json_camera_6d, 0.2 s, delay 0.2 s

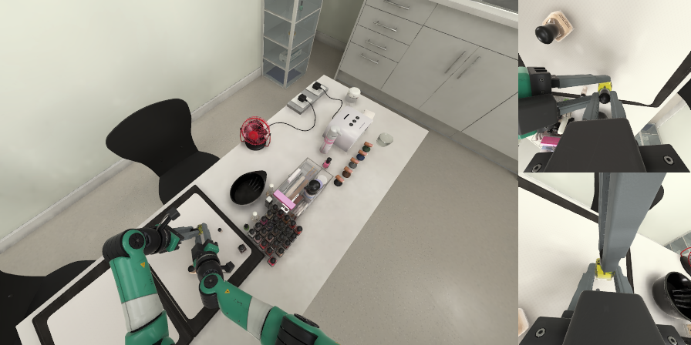R -211 211 694, -38 -37 85, 63 -78 -6, 29. L -227 201 651, 28 16 95, -85 -42 32, 17. Base. Camera 763, 0 -46 -89
{"right": {"position": [-0.211, 0.211, 0.694], "rotation": [-0.678, -0.511, -0.528, 0.628, -0.776, -0.055], "gripper": 0.029}, "left": {"position": [-0.227, 0.201, 0.651], "rotation": [-0.450, 0.893, -0.017, -0.848, -0.422, 0.320], "gripper": 0.017}, "base": [0.000, 0.000, 0.000]}

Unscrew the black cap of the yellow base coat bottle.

{"right": {"position": [-0.211, 0.211, 0.695], "rotation": [-0.677, -0.515, -0.526, 0.630, -0.775, -0.052], "gripper": 0.000}, "left": {"position": [-0.228, 0.201, 0.651], "rotation": [0.527, 0.801, -0.285, -0.803, 0.579, 0.142], "gripper": 0.000}, "base": [0.000, 0.000, 0.000]}
